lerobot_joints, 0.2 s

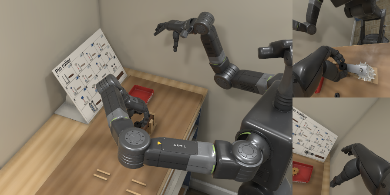R joints 67 13 -17 100 14 -102 19, 598 -183 330, 38 0 -92, 92 0 38, 96, tips 15 -12 123, 21 106 124, 4 106 125, -13 107 122, -28 104 102. L joints 98 38 -94 74 131 -93 -91, 471 174 159, 0 1 -100, 62 78 1, 26, tips 15 -25 124, 24 -67 126, 6 -65 126, -10 -43 56, -22 -42 51. Torso joints 317. Base. Camera -148 914 1100, 47 -61 -64, -78 -62 1
{"right_j1.pos": 67.2, "right_j2.pos": 13.0, "right_j3.pos": -17.1, "right_j4.pos": 100.2, "right_j5.pos": 14.5, "right_j6.pos": -102.0, "right_j7.pos": 18.9, "right_grip.pos": 100, "right_thumb_x.pos": 15.0, "right_thumb_y.pos": -12.1, "right_thumb_z.pos": 123.1, "right_index_x.pos": 21.1, "right_index_y.pos": 105.7, "right_index_z.pos": 124.2, "right_middle_x.pos": 4.0, "right_middle_y.pos": 106.3, "right_middle_z.pos": 125.3, "right_ring_x.pos": -12.5, "right_ring_y.pos": 106.7, "right_ring_z.pos": 121.6, "right_little_x.pos": -28.1, "right_little_y.pos": 104.4, "right_little_z.pos": 102.2, "left_j1.pos": 97.6, "left_j2.pos": 37.6, "left_j3.pos": -93.5, "left_j4.pos": 73.8, "left_j5.pos": 131.2, "left_j6.pos": -92.6, "left_j7.pos": -90.9, "left_grip.pos": 27, "left_thumb_x.pos": 15.4, "left_thumb_y.pos": -25.2, "left_thumb_z.pos": 124.3, "left_index_x.pos": 23.5, "left_index_y.pos": -67.3, "left_index_z.pos": 125.7, "left_middle_x.pos": 5.6, "left_middle_y.pos": -65.5, "left_middle_z.pos": 125.8, "left_ring_x.pos": -9.8, "left_ring_y.pos": -42.7, "left_ring_z.pos": 55.5, "left_little_x.pos": -21.7, "left_little_y.pos": -41.5, "left_little_z.pos": 50.6, "t1.pos": 317.1, "forward.pos": 0.0, "left.pos": 0.0, "turn_left.pos": 0.0}

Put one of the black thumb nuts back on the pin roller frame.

{"right_j1.pos": 67.3, "right_j2.pos": 13.0, "right_j3.pos": -17.1, "right_j4.pos": 100.2, "right_j5.pos": 14.4, "right_j6.pos": -102.0, "right_j7.pos": 18.9, "right_grip.pos": 100, "right_thumb_x.pos": 14.9, "right_thumb_y.pos": -12.0, "right_thumb_z.pos": 123.1, "right_index_x.pos": 21.1, "right_index_y.pos": 105.6, "right_index_z.pos": 124.2, "right_middle_x.pos": 3.9, "right_middle_y.pos": 106.3, "right_middle_z.pos": 125.3, "right_ring_x.pos": -12.6, "right_ring_y.pos": 106.7, "right_ring_z.pos": 121.6, "right_little_x.pos": -28.2, "right_little_y.pos": 104.3, "right_little_z.pos": 102.2, "left_j1.pos": 99.3, "left_j2.pos": 46.8, "left_j3.pos": -94.9, "left_j4.pos": 86.2, "left_j5.pos": 128.3, "left_j6.pos": -74.2, "left_j7.pos": -66.3, "left_grip.pos": 36, "left_thumb_x.pos": 15.4, "left_thumb_y.pos": -22.3, "left_thumb_z.pos": 124.3, "left_index_x.pos": 23.3, "left_index_y.pos": -70.9, "left_index_z.pos": 125.7, "left_middle_x.pos": 5.6, "left_middle_y.pos": -71.3, "left_middle_z.pos": 125.7, "left_ring_x.pos": -9.8, "left_ring_y.pos": -41.7, "left_ring_z.pos": 59.5, "left_little_x.pos": -21.7, "left_little_y.pos": -40.6, "left_little_z.pos": 53.6, "t1.pos": 317.0, "forward.pos": -0.1, "left.pos": 0.0, "turn_left.pos": 0.0}
